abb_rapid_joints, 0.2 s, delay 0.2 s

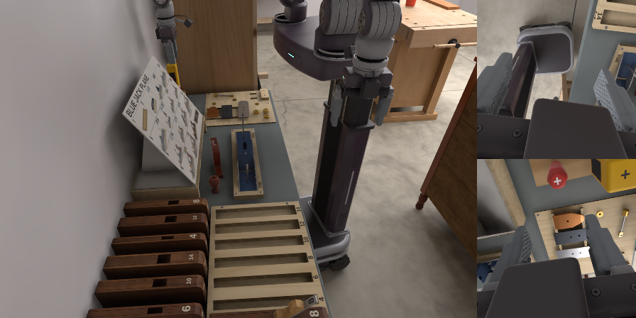R joints 10 40 18 78 1 44 2, 522 -270 280, 0 1 -100, -22 -98 -1, 62. L joints 75 6 23 127 1 25 -2, 132 444 322, 0 -1 -100, 96 -28 1, 94. Torso joints 932. Base. Camera 543 998 716, -16 -77 -62, -97 24 -5
T_ROB_R: MoveAbsJ [10.2,39.9,18.4,77.5,0.5,44.4,2.1], vmax, fine, tool0;
T_ROB_R: g_MoveTo 62.4;
T_ROB_L: MoveAbsJ [74.9,5.7,23.4,126.6,0.9,24.9,-1.8], vmax, fine, tool0;
T_ROB_L: g_MoveTo 94.0;
Set_torso [931.7];
Set_base [0.0,0.0,0.0];

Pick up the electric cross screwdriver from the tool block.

T_ROB_R: MoveAbsJ [19.6,47.9,16.0,69.2,0.2,46.9,-2.8], vmax, fine, tool0;
T_ROB_L: MoveAbsJ [74.8,5.7,23.4,126.6,0.8,24.8,-1.6], vmax, fine, tool0;
